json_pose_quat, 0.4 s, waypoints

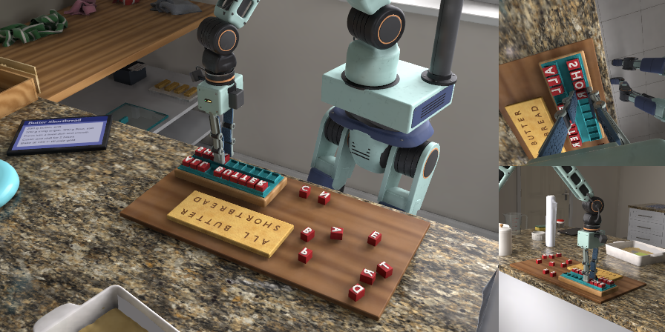R 468 -99 69, 0 0 -100, -97 -22 0, 23. Base. Camera 1244 753 785, -59 -59 -55, -70 72 -2
{"arm": {"position": [0.468, -0.099, 0.069], "rotation": [0.002, 0.783, -0.622, 0.001], "gripper": 0.023}, "base": [0.000, 0.000, 0.000]}

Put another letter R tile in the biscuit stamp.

{"arm": {"position": [0.468, -0.100, 0.066], "rotation": [0.002, 0.783, -0.623, 0.002], "gripper": 0.017}}
